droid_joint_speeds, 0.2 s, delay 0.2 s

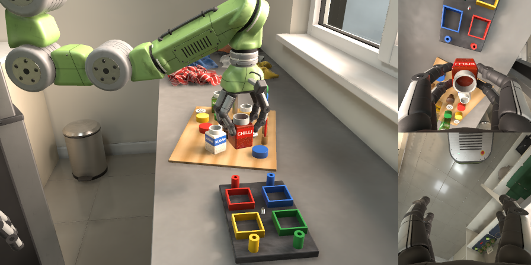R joints -23 -43 96 65 73 -163 6, 383 -68 137, 0 0 -100, 0 100 0, 126, tips 18 -74 147, 18 74 147, -18 74 147, -18 -74 147. L joints 46 -10 88 39 70 -160 92, 379 510 160, -1 0 -100, -37 -93 0, 40, tips 18 28 146, 18 -28 146, -18 -28 146, -18 28 147. Torso joints 737. Base. Camera 869 -15 508, -69 56 -46, 64 77 -2

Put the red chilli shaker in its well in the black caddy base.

[0.00, -0.02, 0.02, 0.00, 0.00, -0.01, 0.01, 0.00, 0.000, 0.000, 0.000, 0.000, 0.000, 0.000, 0.000, 0.000, 0.000, 0.000, 0.000, 0.000, -0.41, 0.03, -0.11, -0.17, -0.53, 0.63, -0.47, 0.80, 0.000, 0.000, 0.000, 0.000, 0.000, 0.000, 0.000, 0.000, 0.000, 0.000, 0.000, 0.000, -0.003, 0.000, 0.000, 0.00]
